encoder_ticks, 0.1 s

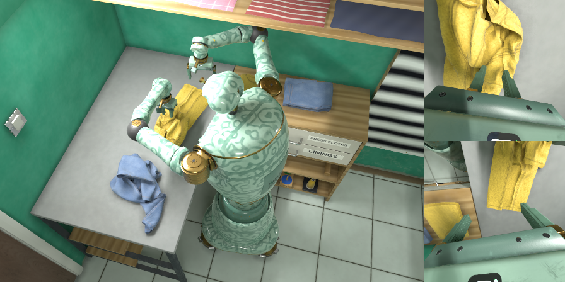R joints 114 51 -92 115 -117 115 -96, 452 -218 206, 0 1 -100, 84 54 1, 110. L joints 97 6 -97 77 118 -98 26, 520 -13 61, -1 0 -100, 97 25 -1, 36. Torso joints 259. Base. Camera -374 668 1501, 36 -40 -84, -78 -63 -2
3351,2630,1006,3362,719,3357,955,110,3156,2119,939,2924,3396,930,2341,36,259,0,0,2048

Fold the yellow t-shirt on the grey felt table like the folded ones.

3351,2630,1006,3362,719,3357,955,110,3144,2115,959,2906,3385,917,2237,36,259,0,0,2048
